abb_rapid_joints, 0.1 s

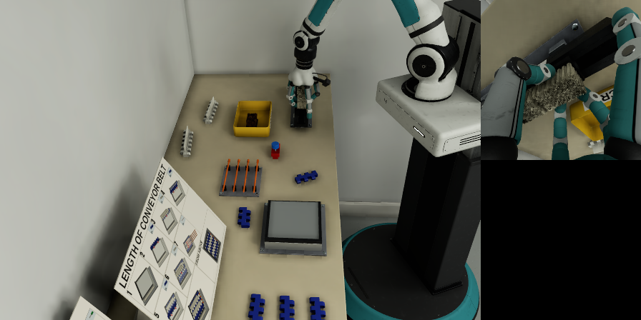R joints 57 29 123 5 26 -39, 308 -366 74, 6 -2 -100, 92 -39 6, 33, tips 0 -25 146, 89 -29 145, 15 19 146, -15 18 145, -89 -29 145. Torso joints 764. Base. Camera 942 1064 1056, -20 -75 -62, -95 31 -6
MoveAbsJ [57.2,28.5,123.1,5.2,25.8,-39.0], vmax, fine, tool0;
g_MoveTo 32.7;
Set_thumb [0.0,-25.1,146.5];
Set_index [88.7,-28.7,145.5];
Set_middle [14.8,19.1,145.5];
Set_ring [-14.9,18.4,145.2];
Set_little [-89.2,-29.1,145.2];
Set_torso [763.6];
Set_base [0.0,0.0,0.0];

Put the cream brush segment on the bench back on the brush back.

MoveAbsJ [57.2,28.7,123.0,4.9,25.7,-39.0], vmax, fine, tool0;
g_MoveTo 19.7;
Set_index [88.6,-28.8,145.5];
Set_middle [15.3,18.8,145.5];
Set_ring [-15.3,18.1,145.2];
Set_little [-89.5,-29.5,145.1];
Set_base [-0.1,0.1,0.0];
